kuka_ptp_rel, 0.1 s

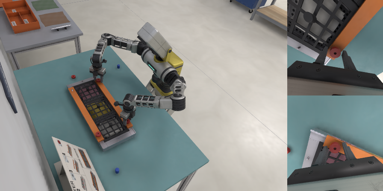R joints 92 51 -86 105 93 -95 -164, 436 -221 74, -1 0 -100, -62 79 0, 46. L joints 124 46 -128 106 -70 73 163, 434 225 74, 0 0 -100, -92 -39 0, 46. Torso joints 353. Base. Camera 913 960 1267, -43 -54 -73, -84 54 9

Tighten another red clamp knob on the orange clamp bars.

R: PTP_REL {A1 -0.13, A2 0.02, A3 -0.06, A4 -0.07, A5 -0.11, A6 0.12, A7 -0.10}
R: GRIP(20.2)
L: PTP_REL {A1 -0.14, A2 -0.05, A3 -0.02, A4 0.00, A5 -0.08, A6 -0.11, A7 0.06}
L: GRIP(20.2)
